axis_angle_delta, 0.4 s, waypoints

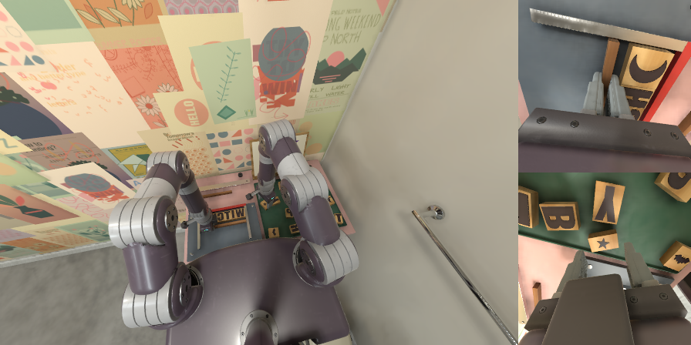R 405 -127 69, -1 0 -100, -88 -47 1, 58. L 337 164 33, 0 0 -100, 100 0 0, 11. Base. Head -12 54. Camera 15 -14 899, 57 -12 -81, -20 -98 0

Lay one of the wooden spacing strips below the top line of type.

right position: 0.0 0.0 0.0
left position: 0.0 0.0 -0.4; rotation: 0.37 0.46 0.81 0.8; gripper: 0.0
base: 0.0 0.0 0.0
head: 0.3 0.0
